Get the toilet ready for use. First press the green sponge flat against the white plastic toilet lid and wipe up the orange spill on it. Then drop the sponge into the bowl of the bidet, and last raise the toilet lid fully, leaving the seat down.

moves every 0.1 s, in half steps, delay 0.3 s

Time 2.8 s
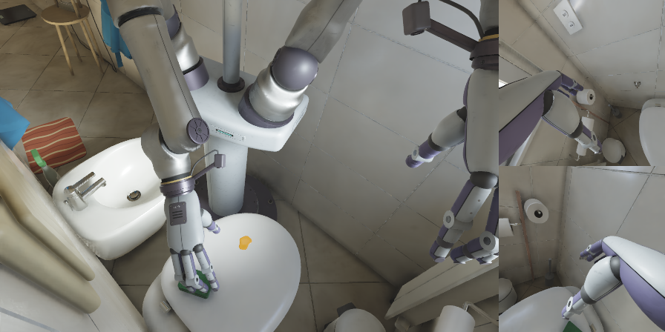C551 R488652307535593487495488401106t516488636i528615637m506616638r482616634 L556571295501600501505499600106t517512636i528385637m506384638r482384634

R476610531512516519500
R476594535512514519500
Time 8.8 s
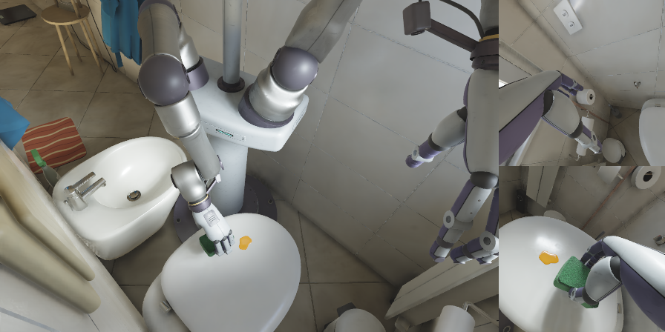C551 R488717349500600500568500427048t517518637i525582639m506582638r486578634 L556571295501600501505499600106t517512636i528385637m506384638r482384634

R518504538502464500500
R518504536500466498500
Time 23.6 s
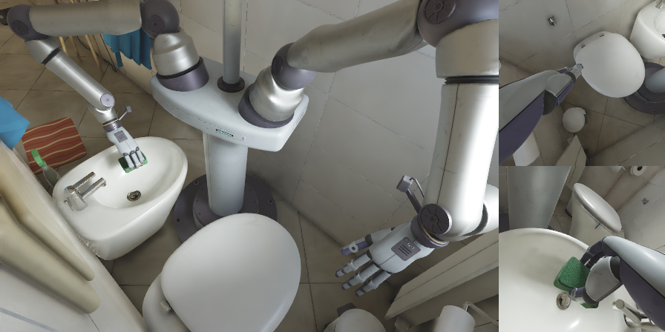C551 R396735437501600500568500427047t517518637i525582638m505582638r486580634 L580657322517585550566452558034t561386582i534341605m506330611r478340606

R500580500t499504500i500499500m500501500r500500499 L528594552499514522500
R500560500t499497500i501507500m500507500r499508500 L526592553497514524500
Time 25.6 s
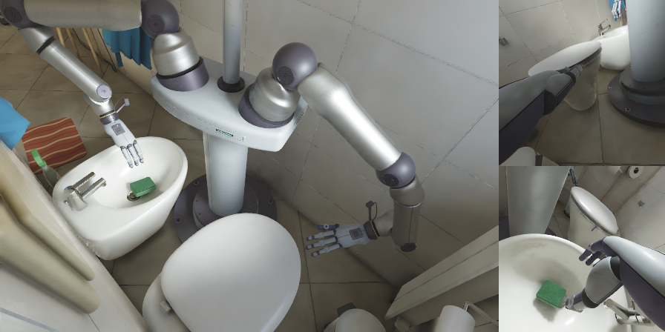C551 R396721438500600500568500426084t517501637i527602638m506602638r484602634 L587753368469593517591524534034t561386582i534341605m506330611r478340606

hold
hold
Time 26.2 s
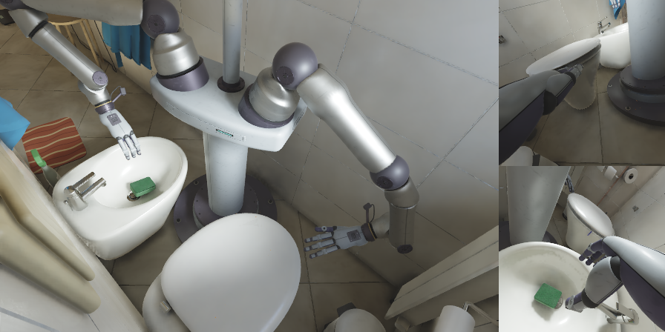C551 R396712438500600500568500426084t516501637i527602638m506602638r484602634 L587756367469594516591524534034t561386582i534341605m506330611r478340606

L482498496
L494498499
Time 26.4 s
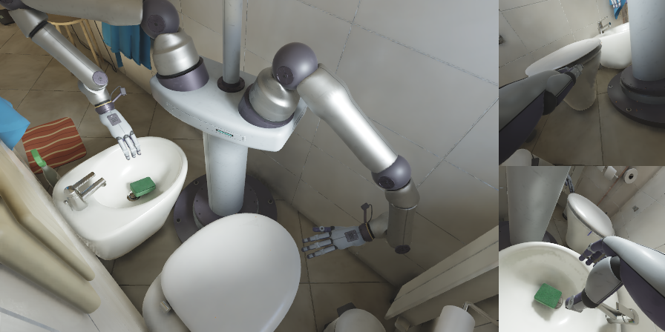C551 R396712438500600500568500426084t516501637i527602638m505602638r484602634 L584756367469594516591524534034t561386582i534341605m505330611r478340606

Lm500500501
L498500500
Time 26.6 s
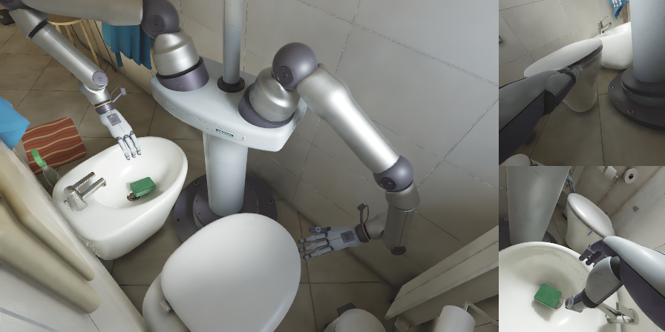C551 R396712438500600500568500426084t516501637i527602638m505602638r484602634 L580755366469594516591524534034t561386582i534341605m505330611r478340606

L498498500m500498498
L498490500m500498498
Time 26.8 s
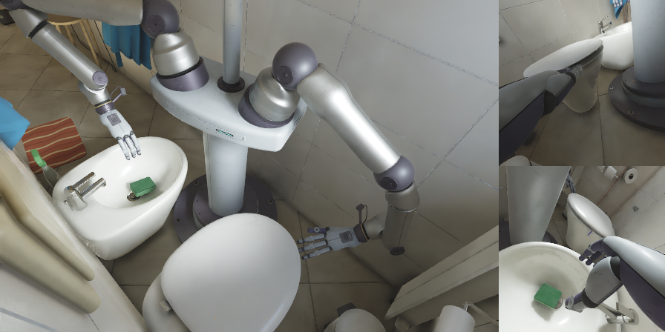C551 R396712438500600500568500426084t516501637i527602638m505602638r484602634 L580755366469594516591524535033t561386582i534341605m505332612r478340606

L496480500
L494478499498500504500m500497497
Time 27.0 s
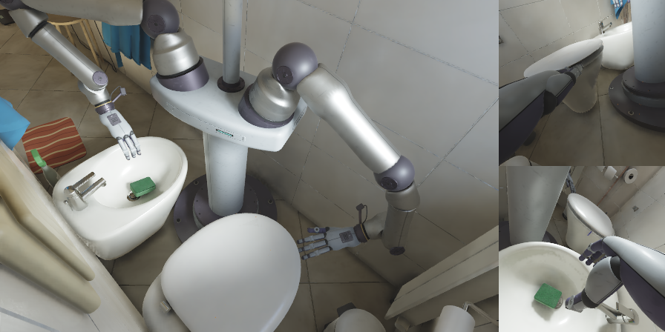C551 R396712438500600500568500426084t516501637i527602638m506602638r484602634 L580755366469594516591524535033t561386582i534341605m505332614r478340606

L494480499497500508500m500496495
L496482500499500508500m500495493
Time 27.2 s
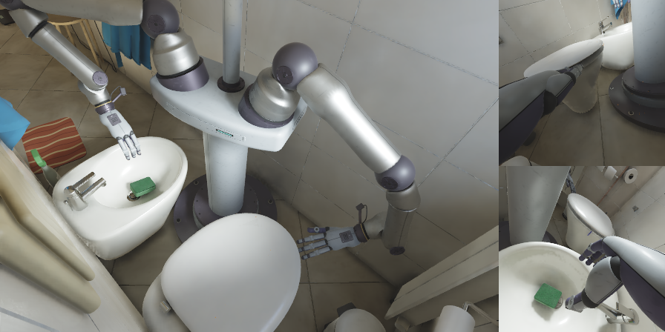C551 R396712438500600500568500426084t516501637i527602638m506602638r484602634 L580754366469594516591524535032t561386582i534341605m506333615r478340606

L494482499497502510500m500490487
L492476497496502516500
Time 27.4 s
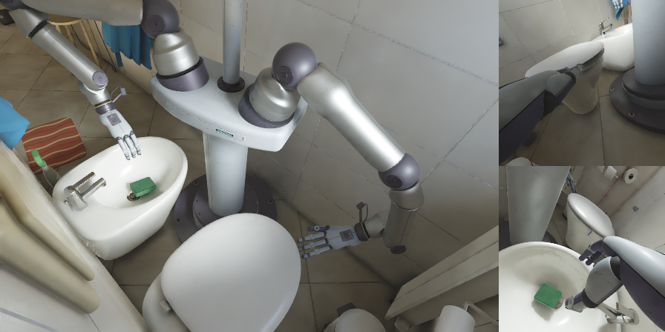C551 R396712438500600500568500426084t516501637i527602638m506602638r484602634 L579752366469594516591524535032t561386582i534341605m506334616r478340606

L486466496496500520500
L481454494496500520500m500488486
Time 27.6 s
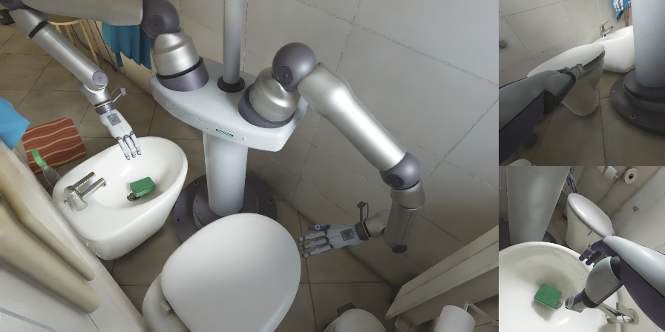C551 R396712438500600500568500426084t516501637i527602638m506602638r484602634 L579750366467593516590526535030t561386582i534341605m505337619r478340606

L477446491494502519500m500488486
L477438489496502516500m500488486
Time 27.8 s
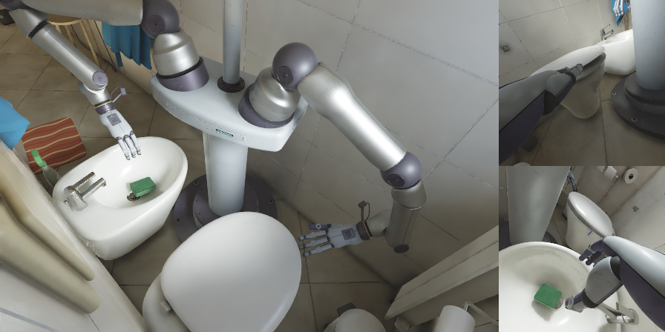C551 R396712438500600500568500426084t516501637i527602638m505602638r484602634 L578748365463592515589530534030t561386582i534341605m506337619r478340606

L479436488497500510500m500490487
L483442488497500508500m500490486
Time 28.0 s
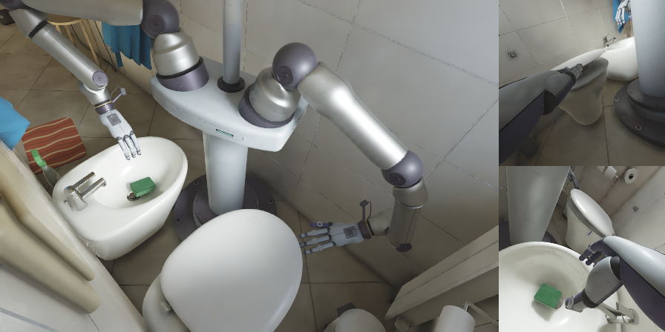C551 R396712438500600500568500426084t516501637i527602638m506602638r484602634 L577744365457589513587537534030t561386582i534341605m505337618r478340606

L487454490
L493474495499500506500i500501502m500491487
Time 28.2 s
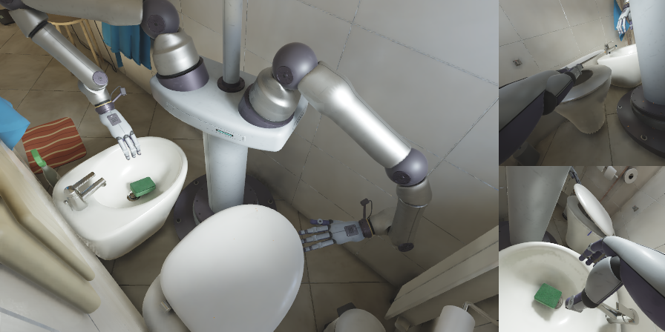C551 R396712438500600500568500426084t516501637i527602638m505602638r484602634 L574737364452587512585542533032t561386582i534341605m506333614r478340606

Lm500491487
Lm500492488
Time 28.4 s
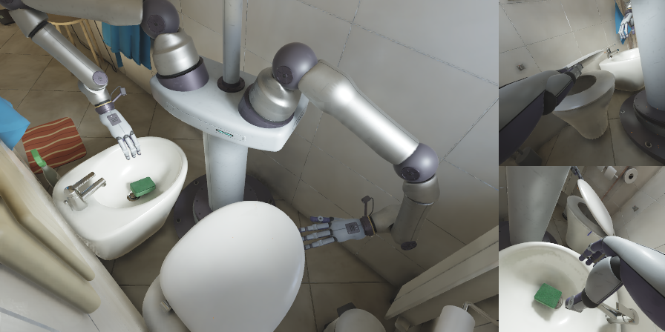C551 R396712438500600500568500426084t516501637i527602638m505602638r484602634 L572731362451586511584543533034t561386582i534340604m505331612r478340606

Li500503504m500492488
L498494500
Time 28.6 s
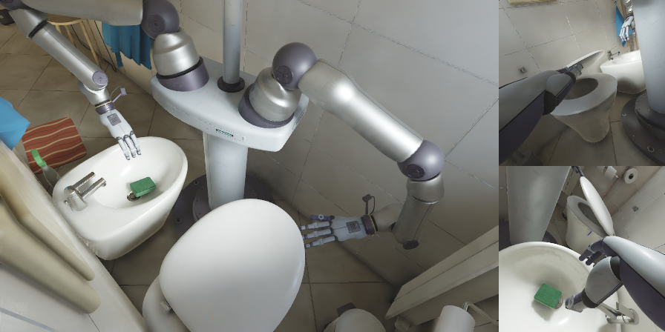C551 R396712438500600500568500426084t516501637i527602638m506602638r484602634 L571728362450586511583544533034t561386582i534339603m505330611r478340606

L493478495
L485458488i500504504
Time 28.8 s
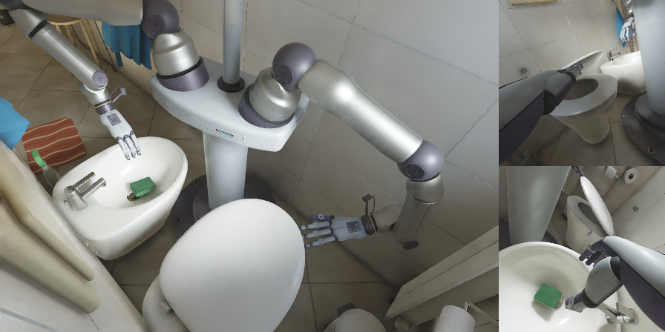C551 R396712438500600500568500426084t516501637i527602638m506602638r484602634 L571728362450586512583545533035t561386582i534339603m505330611r478340606

L476434481498498500500
L467416476500496500500m500491487
